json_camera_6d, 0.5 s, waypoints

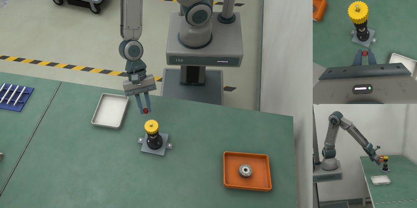R -41 20 945, 20 91 37, -97 24 -4, 17. Camera 1702, -8 -54 -84
{"arm": {"position": [-0.041, 0.020, 0.945], "rotation": [0.127, 0.348, -0.929, -0.971, 0.235, -0.044], "gripper": 0.017}}

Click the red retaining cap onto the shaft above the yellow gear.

{"arm": {"position": [-0.026, 0.032, 0.827], "rotation": [0.164, 0.340, -0.926, -0.960, 0.273, -0.070], "gripper": 0.000}}
